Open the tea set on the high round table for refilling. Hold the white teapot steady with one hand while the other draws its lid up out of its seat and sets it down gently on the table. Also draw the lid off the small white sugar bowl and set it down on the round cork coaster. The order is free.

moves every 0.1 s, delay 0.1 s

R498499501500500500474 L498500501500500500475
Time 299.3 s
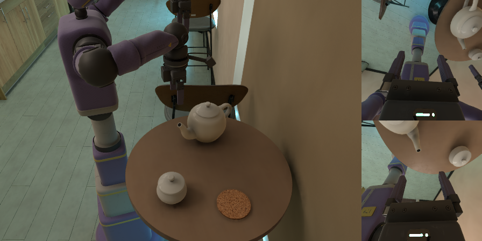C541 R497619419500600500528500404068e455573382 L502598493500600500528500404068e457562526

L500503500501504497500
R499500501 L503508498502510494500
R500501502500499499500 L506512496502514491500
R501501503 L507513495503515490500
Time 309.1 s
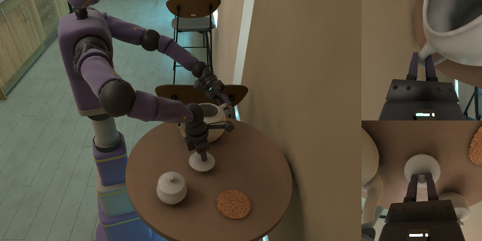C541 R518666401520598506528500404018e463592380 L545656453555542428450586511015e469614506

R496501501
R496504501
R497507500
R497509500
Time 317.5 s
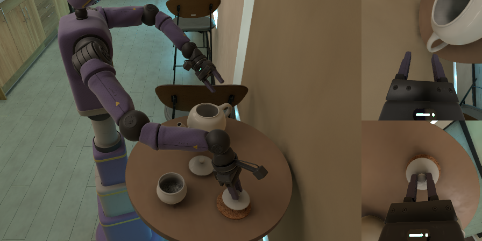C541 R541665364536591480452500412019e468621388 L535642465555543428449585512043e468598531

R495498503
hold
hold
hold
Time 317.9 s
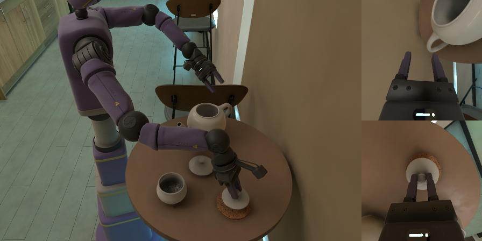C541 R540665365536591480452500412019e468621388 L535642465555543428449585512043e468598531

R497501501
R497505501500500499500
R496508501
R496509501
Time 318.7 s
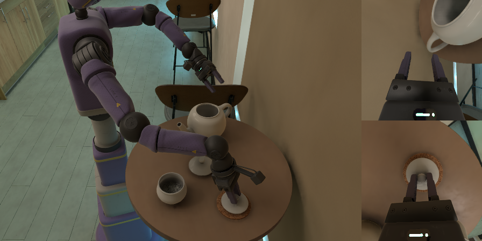C541 R540671364536591481452500412027e468623389 L535642465555543428449585512043e468598531

hold
hold
hold
R495488502
R494476503
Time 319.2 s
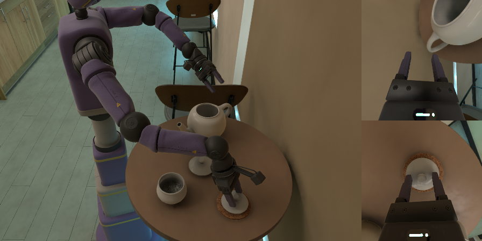C541 R540670365536591481452500412042e468623389 L535642465555543428449585512043e468598531

R493466503
R492460503
R493466503
R494477502
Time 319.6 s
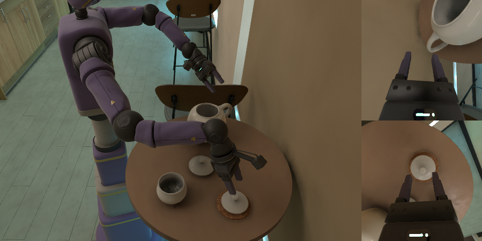C541 R538654366536591480452500412042e465617384 L535642465555543428449585512043e468598531

R496488501
hold
hold
hold
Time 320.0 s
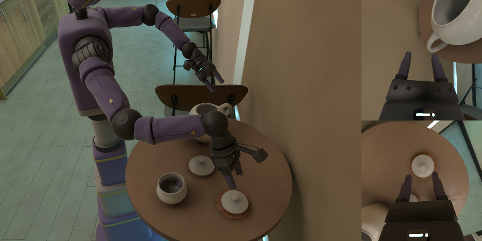C541 R538651365536591481452500412042e465615384 L535642465555543428449585512043e468598531

hold
hold
hold
hold
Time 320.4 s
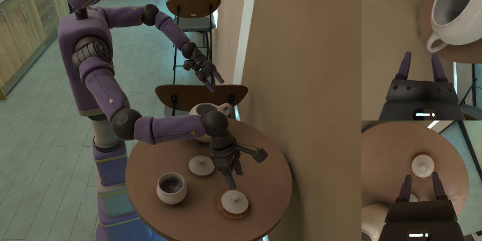C541 R538651366536591481452500412042e465615384 L535642465555543428449585512043e468598531

hold
hold
hold
hold
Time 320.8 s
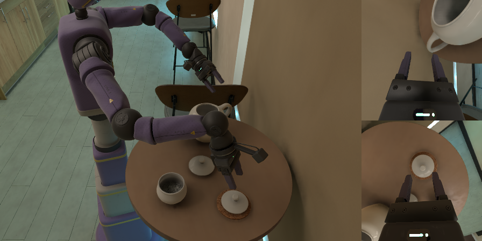C541 R538651366536591481452500412042e465615384 L535642465555543428449585512043e468598531

done
